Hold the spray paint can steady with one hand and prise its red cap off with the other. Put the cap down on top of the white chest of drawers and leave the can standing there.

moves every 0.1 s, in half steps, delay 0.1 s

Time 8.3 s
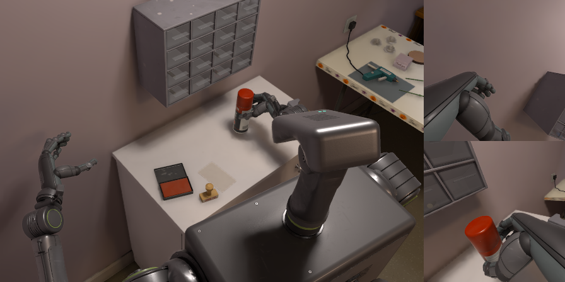C547 R545768542422559519523500597056t517519648i525592649m504593649r485587644l467589630e627756436 L418730453556523580573531439093t518500648i525389650m505389649r485389645l467388628e433763322

R416470380500474500500 L629480539474542520500t500496500i500502500m500503500
R414470380500474500500 L629480539474542520500t500505499i500498500m499500500
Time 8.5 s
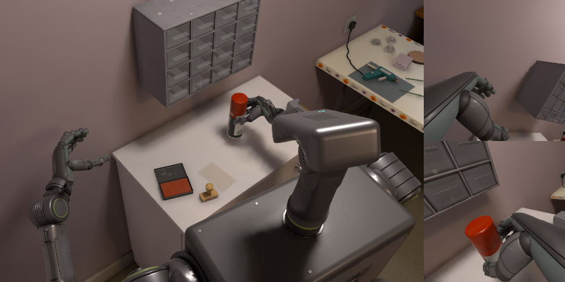C547 R538766533421559514517500599056t517519648i525592649m504593649r485587644l467589630e625759432 L428729457563531571564530429085t518494649i525392650m505390649r485389645l467387628e435763329

R414470380498474501500 L631480538472540521500m500499500
R412472381499474503500 L632478540472540521500m500499500
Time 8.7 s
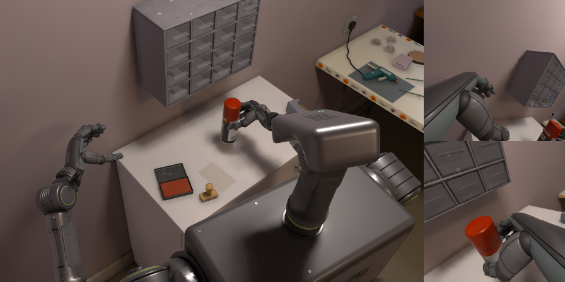C547 R531764523420559509510499599056t517519648i525592649m504593649r485587644l467589630e622763428 L439728460569540561554528421087t518495649i525391650m505391649r485389645l467387628e437763338

R412472381499476503500 L632478542471540519500
R412472381501476502500 L633478544471542519500
